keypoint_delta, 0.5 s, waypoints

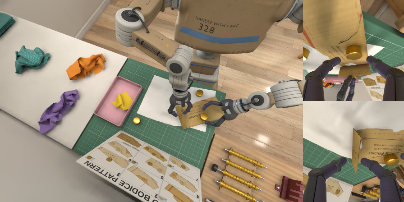R 92 681 181, 9 94 -33, 96 0 26, 29, tips 0 -22 146, 0 23 147. L 220 705 175, -61 79 -2, 4 1 -100, 54, tips 0 36 146, 0 -35 147. Base. Camera 1522, -7 94 34, 100 7 0

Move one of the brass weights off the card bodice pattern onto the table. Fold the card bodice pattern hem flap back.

R501518501516501504483501495t500509500i500491500 L498515499500500517501500483t500491500i500509500 B500500500
